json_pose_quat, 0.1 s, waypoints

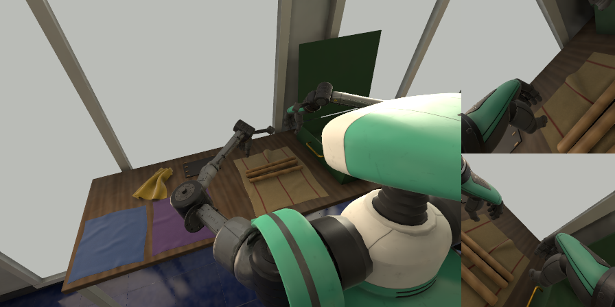R 605 -126 165, 2 1 -100, 97 23 2, 33, tips 15 23 124, 21 71 125, 4 71 125, -12 71 122, -27 73 110. L 642 74 73, 3 -1 -100, -97 24 -3, 33, tips 15 -23 124, 21 -71 126, 4 -71 125, -12 -72 122, -28 -73 109. Base. Camera -90 318 700, 75 -17 -63, -29 -95 -8
{"right": {"position": [0.605, -0.126, 0.165], "rotation": [0.005, 0.621, 0.784, 0.007], "gripper": 0.033, "thumb": [0.015, 0.023, 0.124], "index": [0.021, 0.071, 0.125], "middle": [0.004, 0.071, 0.125], "ring": [-0.012, 0.071, 0.122], "little": [-0.027, 0.073, 0.110]}, "left": {"position": [0.642, 0.074, 0.073], "rotation": [0.009, -0.614, 0.789, -0.011], "gripper": 0.033, "thumb": [0.015, -0.023, 0.124], "index": [0.021, -0.071, 0.126], "middle": [0.004, -0.071, 0.125], "ring": [-0.012, -0.072, 0.122], "little": [-0.028, -0.073, 0.109]}, "base": [0.000, 0.000, 0.000]}

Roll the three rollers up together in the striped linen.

{"right": {"position": [0.654, -0.110, 0.080], "rotation": [0.000, 0.609, 0.793, 0.001], "index": [0.021, 0.070, 0.126]}, "left": {"position": [0.655, 0.077, 0.044], "rotation": [-0.001, -0.611, 0.792, 0.003], "thumb": [0.015, -0.023, 0.125], "middle": [0.004, -0.071, 0.126], "little": [-0.027, -0.074, 0.109]}}
